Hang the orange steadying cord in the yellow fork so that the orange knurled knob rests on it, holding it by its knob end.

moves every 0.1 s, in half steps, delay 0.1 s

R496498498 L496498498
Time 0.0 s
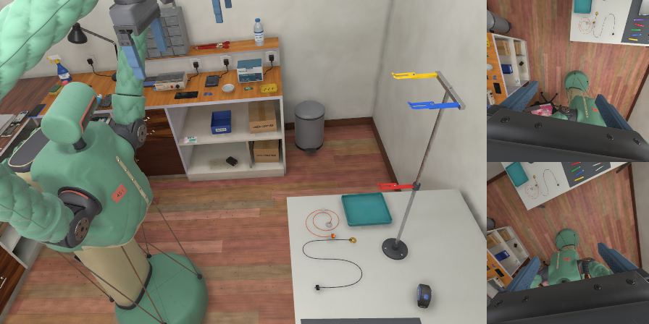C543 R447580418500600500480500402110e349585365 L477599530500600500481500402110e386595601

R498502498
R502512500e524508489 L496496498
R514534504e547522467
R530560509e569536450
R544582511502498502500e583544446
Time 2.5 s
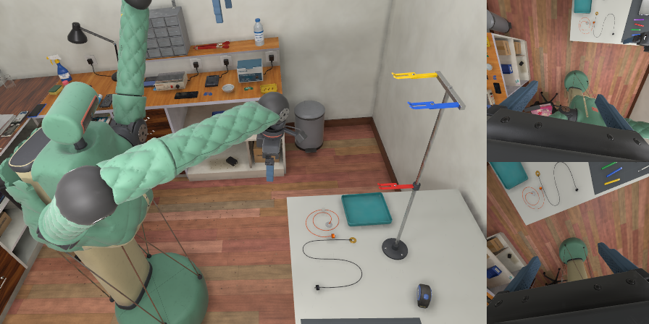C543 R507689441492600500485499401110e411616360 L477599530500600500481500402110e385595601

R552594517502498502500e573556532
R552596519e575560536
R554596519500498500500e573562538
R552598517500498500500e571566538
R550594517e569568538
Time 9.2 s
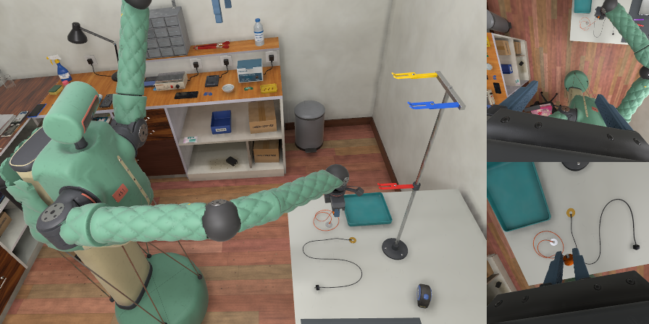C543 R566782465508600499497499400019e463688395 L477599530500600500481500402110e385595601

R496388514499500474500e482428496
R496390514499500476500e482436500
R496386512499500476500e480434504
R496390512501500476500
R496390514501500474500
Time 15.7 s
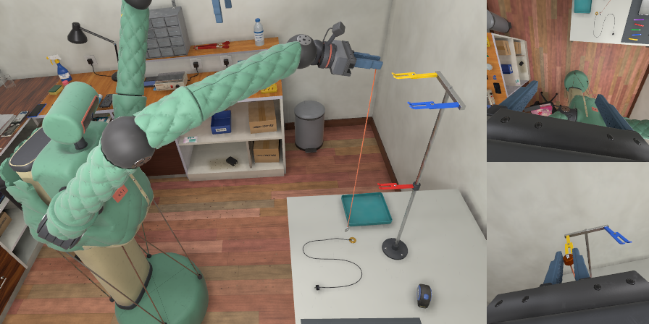C543 R584619463597524496496500400019e424613395 L477599530500600500481500402110e385595601

hold
hold
hold
hold
hold
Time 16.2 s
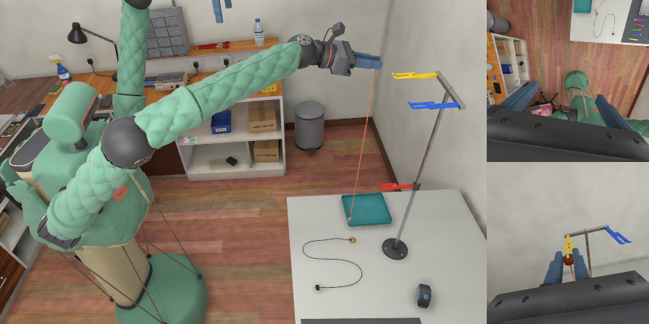C543 R584619463597524496496500400019e424613395 L477599530500600500481500402110e385595601

hold
hold
hold
hold
hold
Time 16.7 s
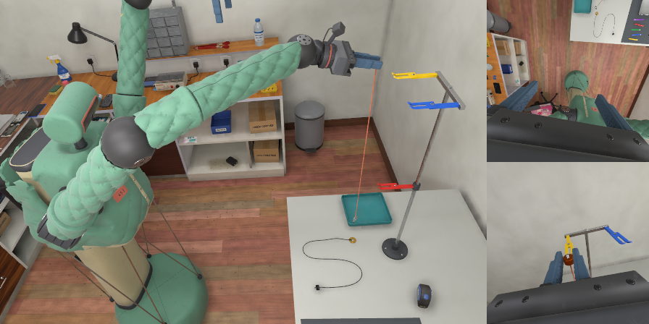C543 R584619463597524496496500400019e424613395 L477599530500600500481500402110e385595601

hold
hold
hold
hold
hold
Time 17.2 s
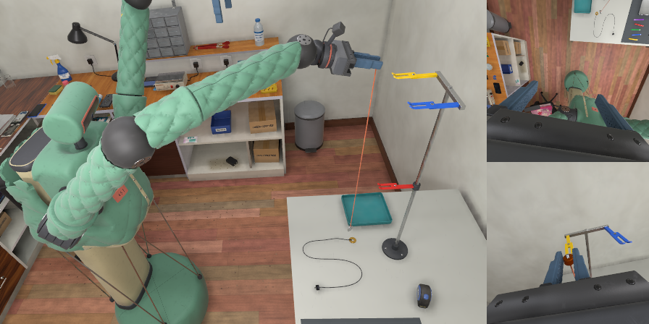C543 R584619463597524496496500400019e424613395 L477599530500600500481500402110e385595601

hold
hold
hold
hold
hold
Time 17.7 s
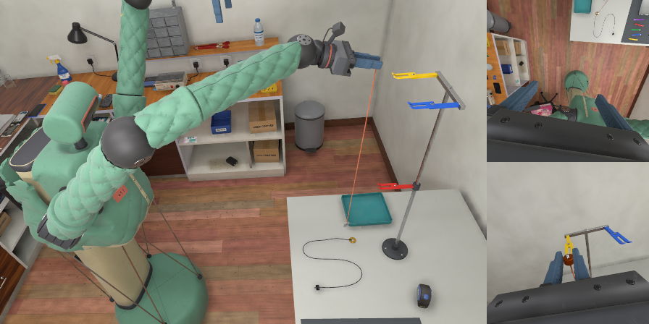C543 R584619463597524496496500400019e424613395 L477599530500600500481500402110e385595601

hold
hold
hold
hold
hold
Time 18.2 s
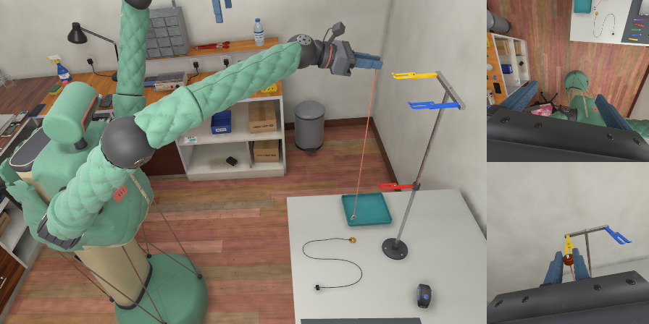C543 R584619463597524496496500400019e424613395 L477599530500600500481500402110e385595601

hold
hold
hold
hold
hold
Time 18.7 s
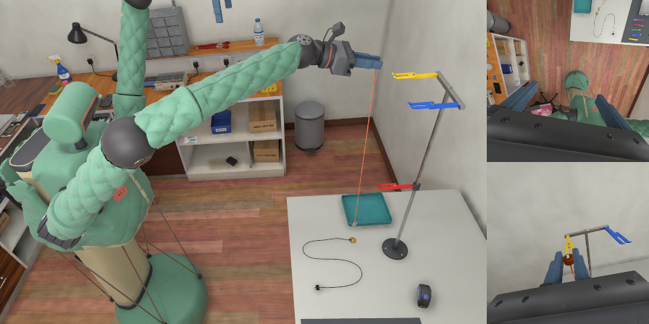C543 R584619463597524496496500400019e424613395 L477599530500600500481500402110e385595601

hold
hold
hold
hold
hold
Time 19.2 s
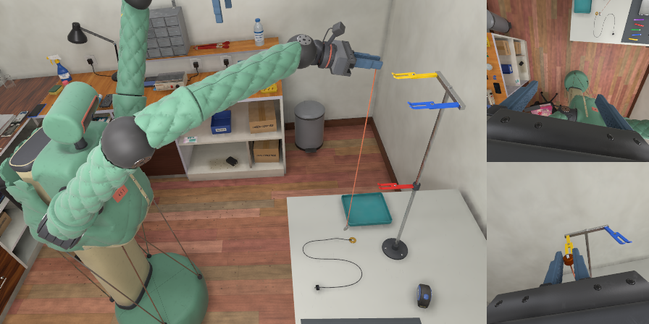C543 R584619463597524496496500400019e424613395 L477599530500600500481500402110e385595601

hold
hold
hold
hold
hold
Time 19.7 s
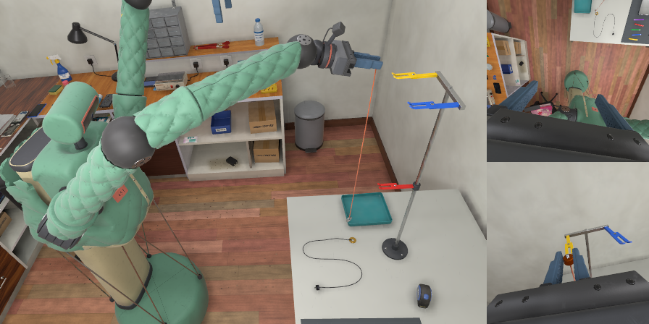C543 R584619463597524496496500400019e424613395 L477599530500600500481500402110e385595601

hold
hold
hold
hold
hold
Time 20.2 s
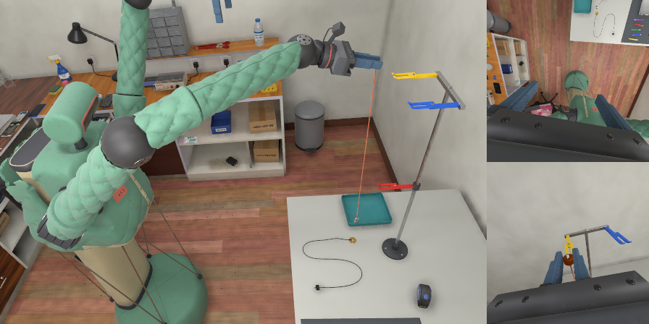C543 R584619463597524496496500400019e424613395 L477599530500600500481500402110e385595601

hold
hold
hold
hold
hold
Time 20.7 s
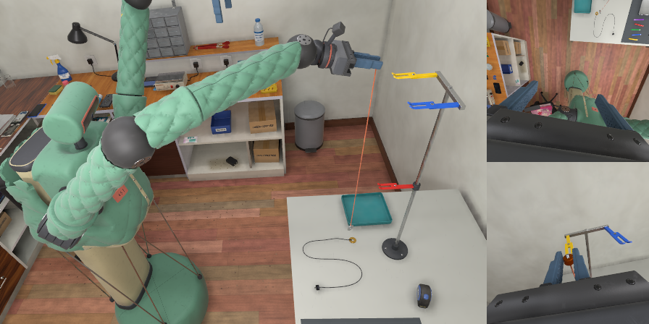C543 R584619463597524496496500400019e424613395 L477599530500600500481500402110e385595601

hold
hold
hold
hold
hold
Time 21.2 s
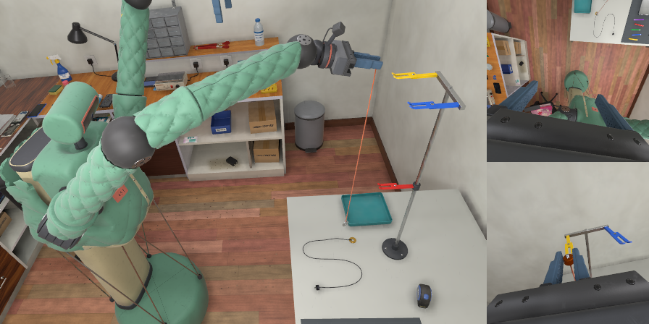C543 R584619463597524496496500400019e424613395 L477599530500600500481500402110e385595601

hold
hold
hold
hold
hold
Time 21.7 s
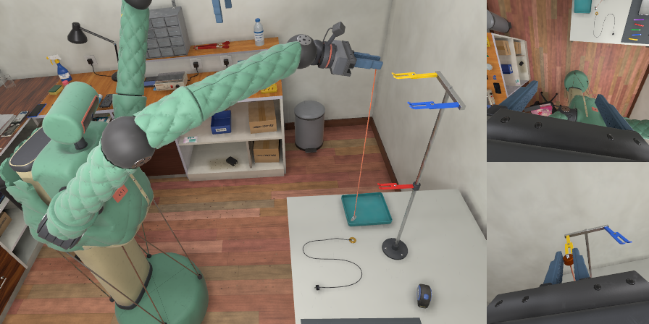C543 R584619463597524496496500400019e424613395 L477599530500600500481500402110e385595601

hold
hold
hold
hold
hold
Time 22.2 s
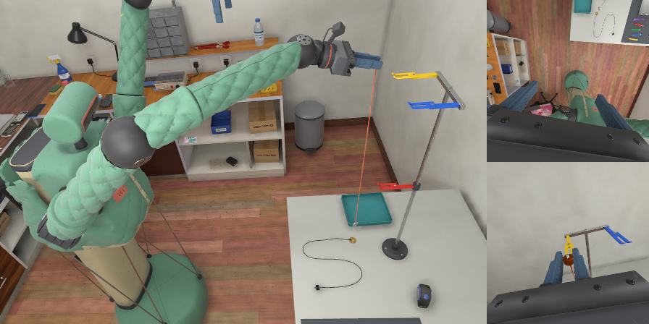C543 R584619463597524496496500400019e424613395 L477599530500600500481500402110e385595601

hold
hold
hold
hold
hold
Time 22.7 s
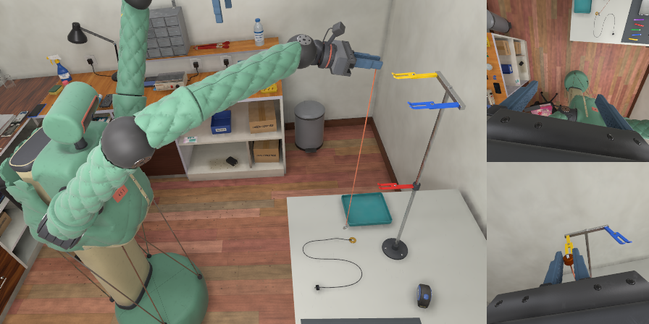C543 R584619463597524496496500400019e424613395 L477599530500600500481500402110e385595601

hold
hold
hold
hold
hold
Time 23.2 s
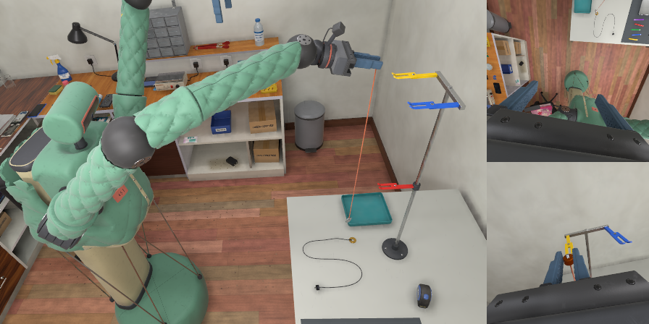C543 R584619463597524496496500400019e424613395 L477599530500600500481500402110e385595601

hold
hold
hold
hold
hold
